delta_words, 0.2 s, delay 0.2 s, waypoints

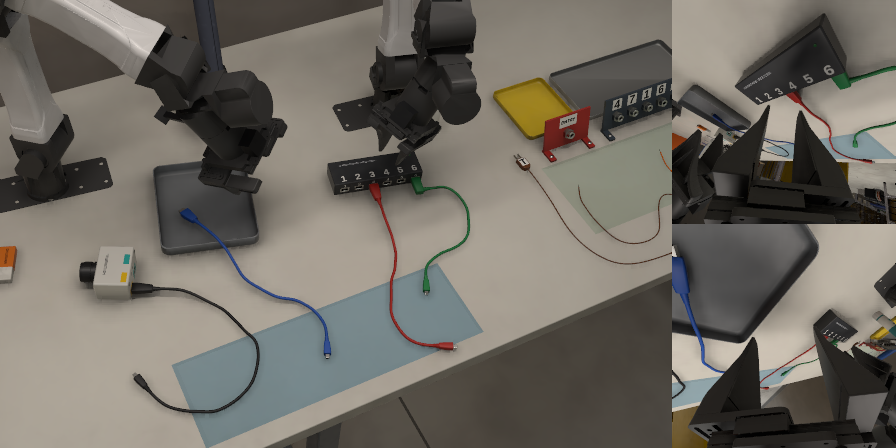R -86 978 867, 47 87 13, 35 -32 88, 64. L 147 987 928, -43 88 -23, 76 21 -61, 32. Camera 1063, 5 78 62, 100 -6 0

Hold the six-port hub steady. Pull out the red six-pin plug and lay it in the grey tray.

R right 72 down 7 away 31 tipnear 11 ccw 18 tipright 6 open 11 L right 1 down 6 near 25 tipaway 7 ccw 26 tipleft 5 close 3
